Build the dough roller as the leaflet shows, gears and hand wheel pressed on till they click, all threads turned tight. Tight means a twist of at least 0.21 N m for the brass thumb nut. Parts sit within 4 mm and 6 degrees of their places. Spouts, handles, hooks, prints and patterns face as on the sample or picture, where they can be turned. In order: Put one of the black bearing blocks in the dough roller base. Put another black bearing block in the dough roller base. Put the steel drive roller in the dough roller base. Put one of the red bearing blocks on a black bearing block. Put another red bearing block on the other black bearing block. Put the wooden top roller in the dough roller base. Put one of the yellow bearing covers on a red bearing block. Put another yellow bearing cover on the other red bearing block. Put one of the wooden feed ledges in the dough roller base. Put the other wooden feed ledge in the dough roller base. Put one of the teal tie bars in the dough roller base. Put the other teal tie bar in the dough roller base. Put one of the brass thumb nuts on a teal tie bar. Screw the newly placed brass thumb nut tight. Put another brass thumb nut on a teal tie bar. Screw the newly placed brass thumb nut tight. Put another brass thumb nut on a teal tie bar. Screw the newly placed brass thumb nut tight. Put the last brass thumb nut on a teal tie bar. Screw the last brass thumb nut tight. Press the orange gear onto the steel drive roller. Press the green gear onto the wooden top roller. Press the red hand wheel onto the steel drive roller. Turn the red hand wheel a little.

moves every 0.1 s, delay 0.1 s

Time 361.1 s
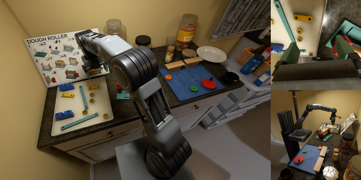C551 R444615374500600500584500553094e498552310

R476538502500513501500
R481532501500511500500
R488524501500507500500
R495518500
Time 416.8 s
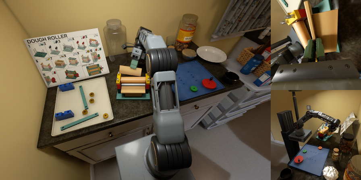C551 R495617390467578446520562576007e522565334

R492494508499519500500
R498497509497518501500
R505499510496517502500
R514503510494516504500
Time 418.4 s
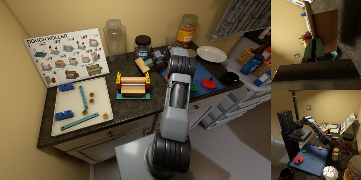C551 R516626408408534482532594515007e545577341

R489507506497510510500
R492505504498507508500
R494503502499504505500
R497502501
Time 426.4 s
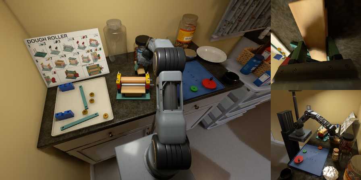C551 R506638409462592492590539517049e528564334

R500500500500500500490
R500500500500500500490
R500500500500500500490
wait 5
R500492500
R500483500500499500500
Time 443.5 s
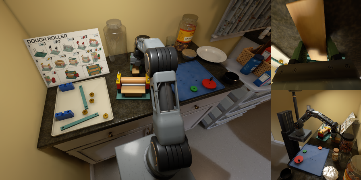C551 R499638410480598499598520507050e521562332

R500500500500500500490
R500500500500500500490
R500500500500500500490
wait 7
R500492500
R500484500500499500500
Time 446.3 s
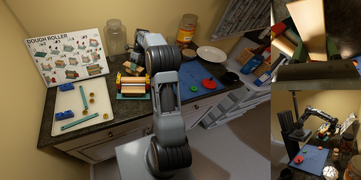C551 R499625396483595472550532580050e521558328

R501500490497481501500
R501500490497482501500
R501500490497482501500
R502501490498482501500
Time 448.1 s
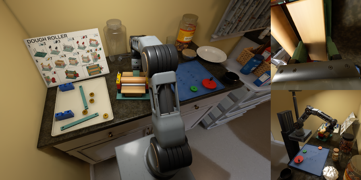C551 R501630385500592461501539592050e518557327

R500503500
R500502500
R500502500
R500502500501500500500
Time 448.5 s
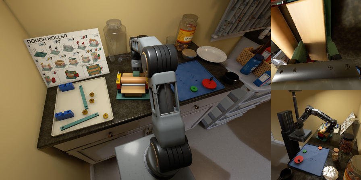C551 R501631385500592460501540592050e518557327

R500502501
R500502500501499500500
R500502500501499500500
R500501499501500500500
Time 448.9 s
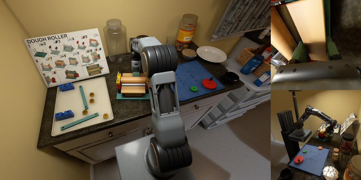C551 R501633385501592462500538592050e518557327

hold
hold
hold
R500500500500500500510
R500500500500500500506
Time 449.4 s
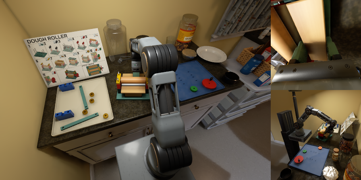C551 R501633385501593462501538593050e518557326

hold
hold
hold
hold
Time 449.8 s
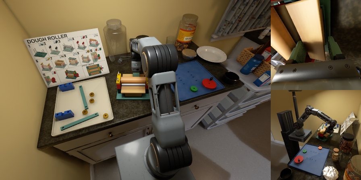C551 R501633385501593462501538593056e518557326

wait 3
R500496502
R500491504
R500487505
R500484506
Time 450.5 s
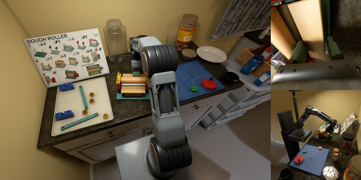C551 R501631385501593462501538593056e518557326

R497478507500501500500
R492473505501503500500
R481472495503508500500
R470473485504512500468
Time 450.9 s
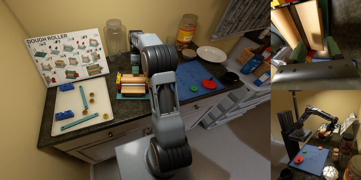C551 R499622388500593463502537593056e518557326

R461474478505515500500
R458477476506517499500
R456482476506518498500
R456488475506518499500
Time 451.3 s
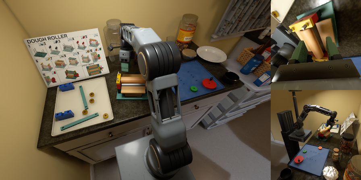C551 R484611380494596471523530593046e515549316

R456494476506518498500
R457498475506518498500
R456500475505518497500
R457501475505518497500
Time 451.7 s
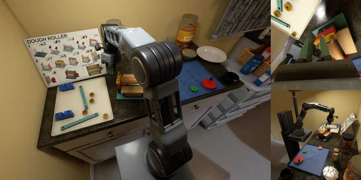C551 R465608369490598482548520586024e511545306

R457504476505518497500
R457509476504518496500
R459519476504518496500
R462529477504517496500
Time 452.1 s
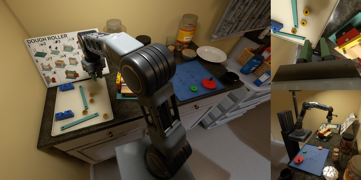C551 R446610358492599492570511571024e505544301

R466535479503515496500
R468539482503513497500
R472537484502511497500
R478531486501510498500
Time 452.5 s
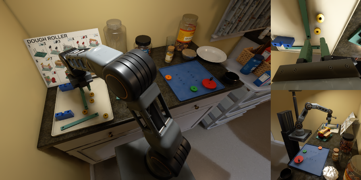C551 R431624349497600498584503554024e495548300

R487524492501506499500
R495517497
R499509499500501500500
R500503500
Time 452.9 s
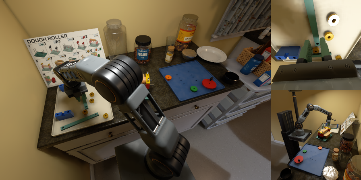C551 R424635345500600500589500546024e489553302

hold
hold
R500505500
R501512500
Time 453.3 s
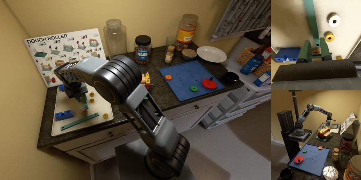C551 R424636345500600500589500545024e488553302

R500519500
R500523500
R500520500
R501514500
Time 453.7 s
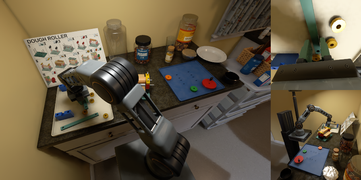C551 R424645345500600500589500545024e486555303

R501507500
hold
hold
R500499500500500500476
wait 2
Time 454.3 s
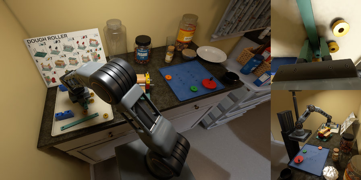C551 R424647345500600500589500545024e485556304

hold
hold
hold
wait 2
R500493500
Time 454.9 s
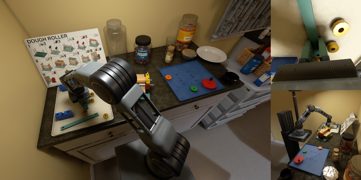C551 R424647345500600500589500545017e485556304

R500485500
R505474502501498500500
R513466503501495500500
R523462505500491500500
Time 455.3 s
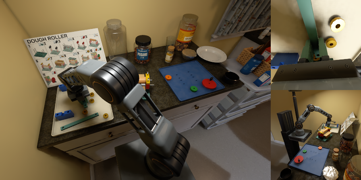C551 R425641345500600500589500546017e488554302

R530461506500489500500
R534462507500488500500
R536463508500487500500
R540468509500485499500
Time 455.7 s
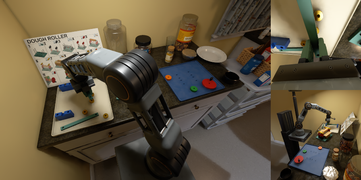C551 R437625348499600501581500559017e499546298

R544474510500483499500
R547481510500483500500
R548488511500482500500
R548492511500482499500
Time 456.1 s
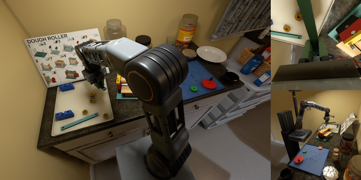C551 R455613352499600500565500576017e511540293

R548493511500482499500
R549493511500482499500
R549494511500482500500
R548494511500482500500
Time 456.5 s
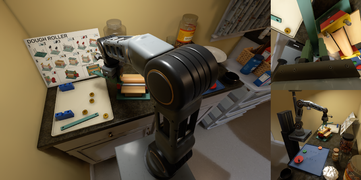C551 R479610357500600500539500592017e522537287

R548493511500482499500
R547494511500483499500
R544495510500484500500
R537498508500486500500
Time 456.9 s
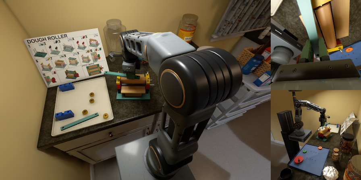C551 R496607361500600500517500599017e525536285

R528501506501489499500
R516507504501494499500
R506511502
R501509501
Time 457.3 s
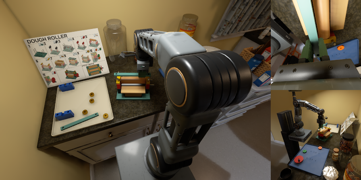C551 R509608364500600501501499600017e527536284

hold
hold
hold
R500501500
R500503500
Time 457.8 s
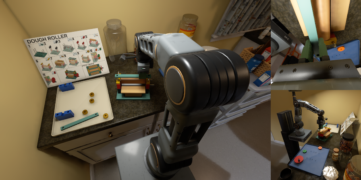C551 R509610364500600501501499600017e527536285

R500504500
R500505500
R500505500
R500505500
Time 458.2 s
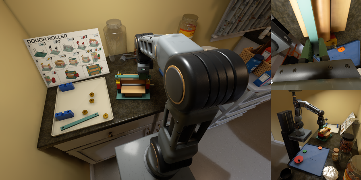C551 R509612364500600501501499600017e527536285

R500505500
R500505499
R500505500
R500504500
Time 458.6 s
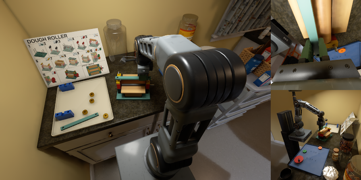C551 R509614364500600501501499600017e527536286

R500504500
R500505500
R500505500
R500505500
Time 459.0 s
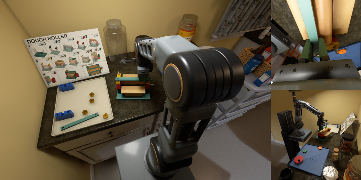C551 R509616364500600501501499600017e526536287

R500505500
R500504500
R500503500
hold
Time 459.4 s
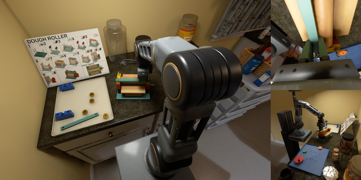C551 R509619364500600501501499600017e526537288

hold
hold
R500500500500500500510
R500500500500500500508
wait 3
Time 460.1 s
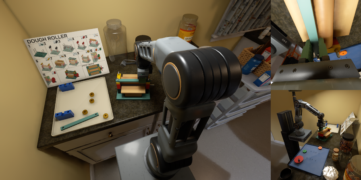C551 R509619364500600501501499600019e526537288

hold
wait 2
R499493499500499500500
R496486497
R484485491500497500500
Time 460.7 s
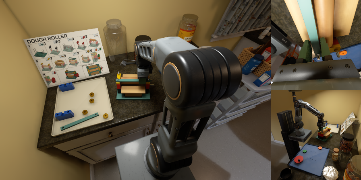C551 R509618364500600501500499600025e526536287

R471489483500495500500
R461494477500493500500
R456497473500491500500
R454500472499491501500
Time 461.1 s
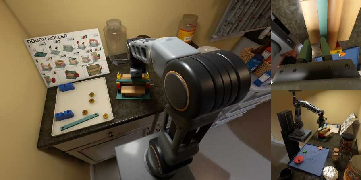C551 R498613357501600501493499600025e526536282

R453501472499491501500
R453500472499491500500
R453500473500492500500
R453502473500492501500
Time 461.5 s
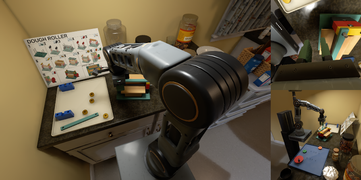C551 R478613345501600500480500598025e524536281

R454505473500491501500
R455511473499491501500
R456519474499492501500
R459527477500493501500
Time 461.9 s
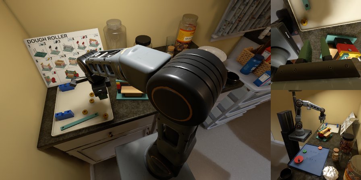C551 R458615333500600501468500595025e519536282

R463532479500494500500
R468534481499494500500
R474532485499495501500
R484525491500497501500
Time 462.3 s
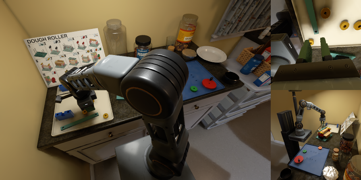C551 R442628324501600500459500591025e507540286

R493518496
R498510498
hold
hold
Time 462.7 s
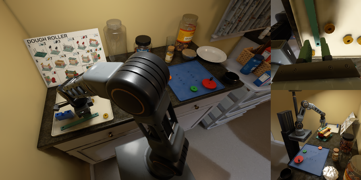C551 R438636321500600500456500590025e501542288

hold
R499506501
R499512501
R499519500
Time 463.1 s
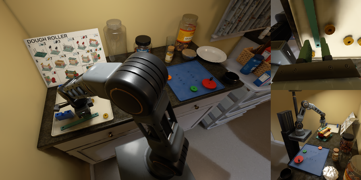C551 R437638321500600500456500590025e501542288

R500523500
R500521500
R500514500
R501507500
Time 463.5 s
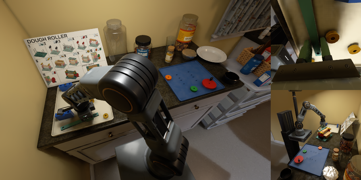C551 R437647321500600500456500590025e496545291

hold
R500500500
R500499500500499500475
hold
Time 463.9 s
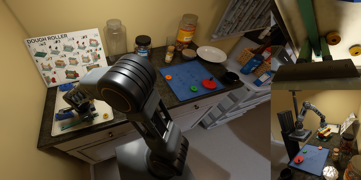C551 R437647321500600500456500590025e496545291

R500500500500500500500
hold
hold
hold
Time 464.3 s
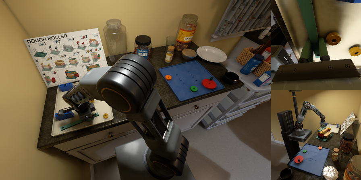C551 R437647321500600500456500590018e496545291

hold
hold
R500492500
R501482501
R507470506500501500500
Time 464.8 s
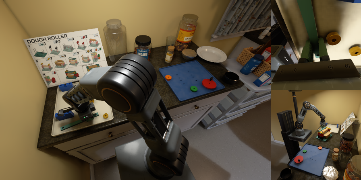C551 R437646321500600500456500590017e497545291

R515462512500503500500
R522458517500505500500
R528459521500505500500
R532462525500506500500
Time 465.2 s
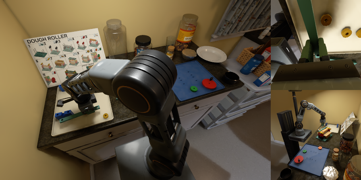C551 R443631326500600500459500591017e506540288

R535465527500507500500
R538471529500507500500
R540477531500507499500
R542484533500508499500
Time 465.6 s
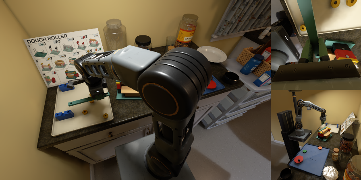C551 R458616337499600500468499595017e517537285

R543490534500508500500
R544492535500508500500
R545493535500508499500
R545494535500508499500
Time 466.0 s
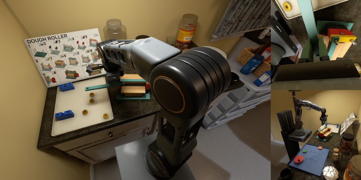C551 R476611351499600500479500598017e522536285

R545493535501508500500
R545493535501508500500
R543494535500508499500
R538497531500507499500
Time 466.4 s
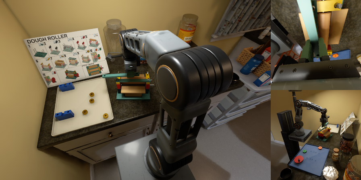C551 R495608366499600500491500600017e524537289

R531501525500506500500
R519507515501504500500
R508512507
R502509502
